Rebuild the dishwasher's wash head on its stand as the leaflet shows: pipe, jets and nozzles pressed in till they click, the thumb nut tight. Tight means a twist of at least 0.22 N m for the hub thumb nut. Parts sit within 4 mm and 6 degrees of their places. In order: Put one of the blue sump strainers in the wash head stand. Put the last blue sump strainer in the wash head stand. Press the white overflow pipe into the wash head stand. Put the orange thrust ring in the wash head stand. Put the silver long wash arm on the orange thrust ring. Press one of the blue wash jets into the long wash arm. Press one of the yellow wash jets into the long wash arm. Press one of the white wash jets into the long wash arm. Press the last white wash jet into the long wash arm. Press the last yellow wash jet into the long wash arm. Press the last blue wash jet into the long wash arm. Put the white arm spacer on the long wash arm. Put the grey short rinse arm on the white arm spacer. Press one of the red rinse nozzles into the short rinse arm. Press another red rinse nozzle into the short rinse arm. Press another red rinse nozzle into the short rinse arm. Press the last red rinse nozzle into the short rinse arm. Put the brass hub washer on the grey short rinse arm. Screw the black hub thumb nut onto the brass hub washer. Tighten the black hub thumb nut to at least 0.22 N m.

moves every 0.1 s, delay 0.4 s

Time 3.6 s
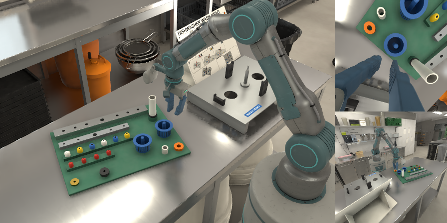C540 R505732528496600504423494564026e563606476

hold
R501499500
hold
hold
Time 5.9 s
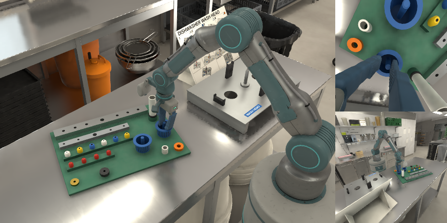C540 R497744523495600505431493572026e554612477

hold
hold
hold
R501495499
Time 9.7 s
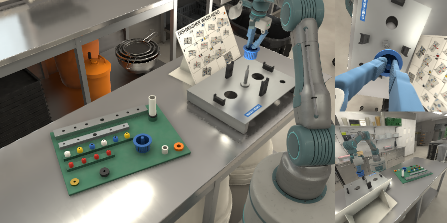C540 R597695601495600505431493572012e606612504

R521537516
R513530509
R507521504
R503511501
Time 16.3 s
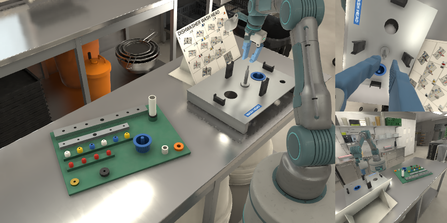C540 R591707593495600507431491572026e604610501

R457505464
R457507463
R457508464
R457509464
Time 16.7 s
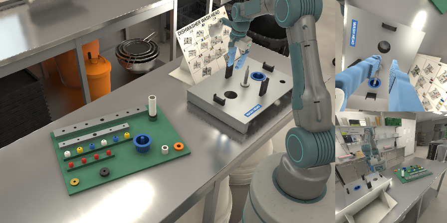C540 R574707580495600507431492572026e597602491

R458510464
R458510465
R458511465
R458512465
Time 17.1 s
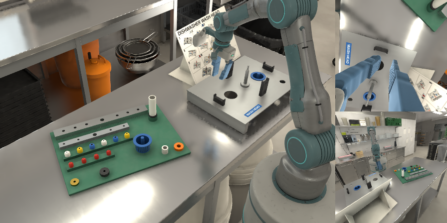C540 R553711563495600507431492572026e590599484

R459512465499500500500
R459513465
R459513465
R459513465
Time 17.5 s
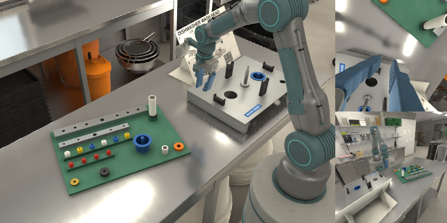C540 R535716549495600506431492572026e582598479

R459512465
R459513465
R459512465
R459512465
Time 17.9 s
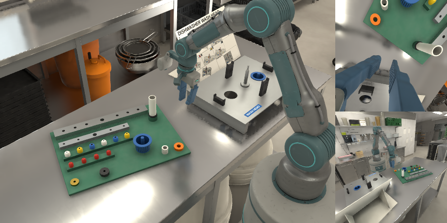C540 R516722534496600506431493572026e572600475

R459511466
R461511467
R464509469
R471506475
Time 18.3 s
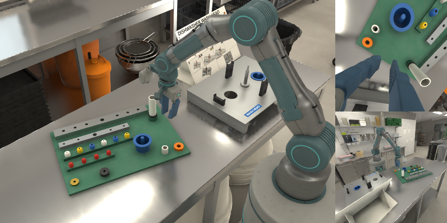C540 R498728519496600506431493572026e561603471

R479504482
R489501490
R495499495
hold
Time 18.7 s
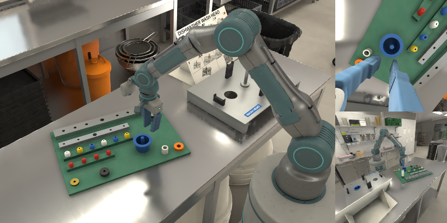C540 R481733506496600506431493572026e551609466

R501499499
hold
hold
hold
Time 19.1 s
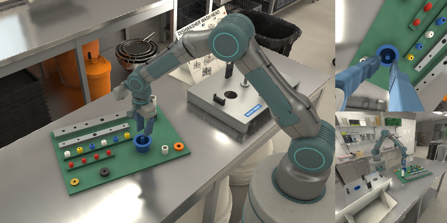C540 R476733502495600506431493572026e547611464

hold
R502498500
R504498501
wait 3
R499507497
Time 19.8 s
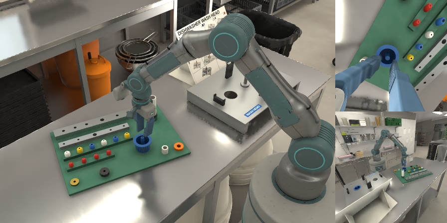C540 R476734502495600505431493572026e547611464

R497515496
R497518496
R499516497
R502512497
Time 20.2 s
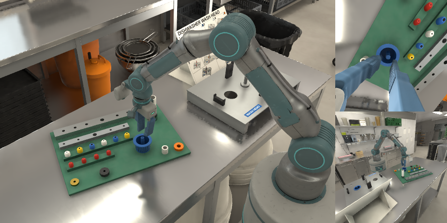C540 R477734502495600505431493572026e547611464

R503509497
R503504498
hold
hold
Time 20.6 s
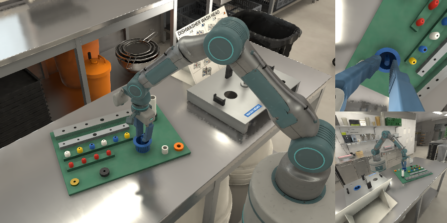C540 R475741501495600505431493572026e544615465

R501499500500500500474
hold
hold
hold
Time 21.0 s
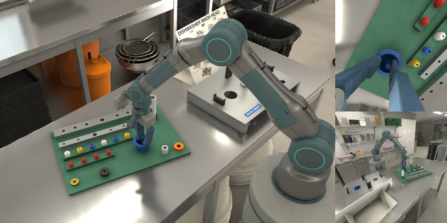C540 R476744501495600505431493572026e543616465

R502497499
R502494499
R501491499
R501493499
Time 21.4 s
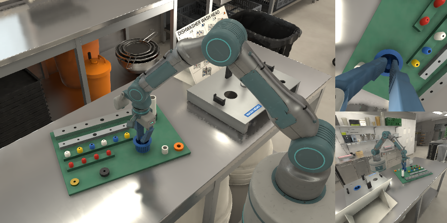C540 R476744501495600505431493572012e543616465

hold
hold
R509494506
R518489512
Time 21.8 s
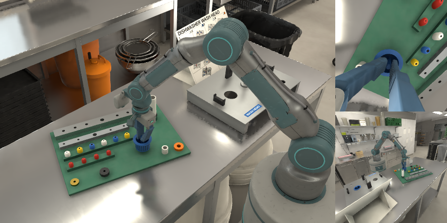C540 R476742501495600505431493572012e543615465

R528483520
R534480525
R539479528
R541479529
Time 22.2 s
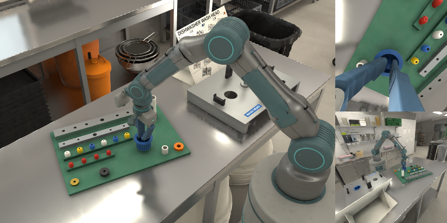C540 R478741502495600505431493572012e544614465

R542480530
R542481531
R542482531
R542482531
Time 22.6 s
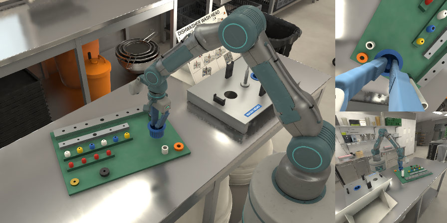C540 R492733513495600505431493572012e554607468

R543483531
R544484531
R544486532
R543487532500500500500
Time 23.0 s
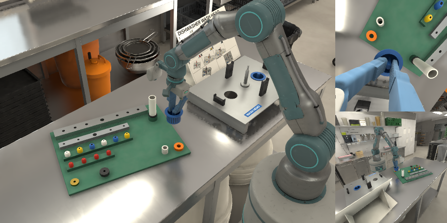C540 R508726525495600505431493572012e566601472

R543489532
R544490532
R544492533
R544493532
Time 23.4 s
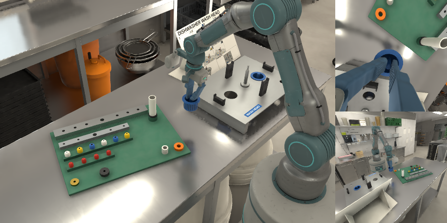C540 R528719540495600505431493572012e576598475

R544495532
R544498532
R543500533
R543502532
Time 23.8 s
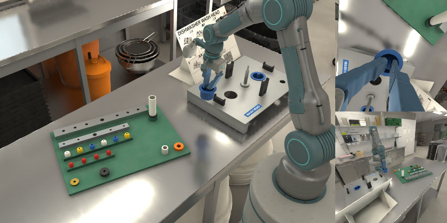C540 R545716552494600505431493572012e585598480

R542505531
R540506529
R532507524
R524506517
